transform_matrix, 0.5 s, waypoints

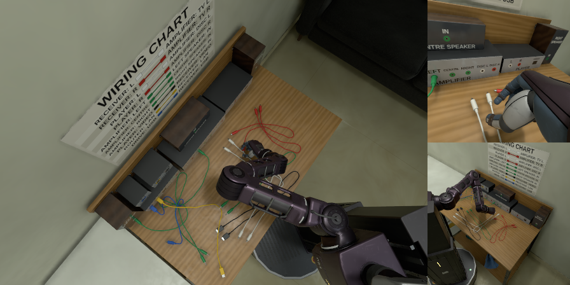R 169 -502 97, 49 -12 -87, -22 -98 1, 10, tips 13 23 104, 13 55 106, 5 37 62, -8 34 56, -18 33 50. Base. Camera 379 -323 1240, -9 -23 -97, -93 38 0
matrix: 0.845 -0.220 0.487 0.169 -0.187 -0.976 -0.115 -0.502 0.500 0.006 -0.866 0.097; gripper: 0.010; thumb: 0.013 0.023 0.104; index: 0.013 0.055 0.106; middle: 0.005 0.037 0.062; ring: -0.008 0.034 0.056; little: -0.018 0.033 0.050
base: 0.000 0.000 0.000

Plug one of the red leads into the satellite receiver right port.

matrix: 0.813 0.336 0.475 0.148 0.290 -0.942 0.171 -0.532 0.505 -0.001 -0.863 0.089; thumb: 0.013 0.023 0.105; ring: -0.008 0.034 0.055; little: -0.017 0.033 0.050
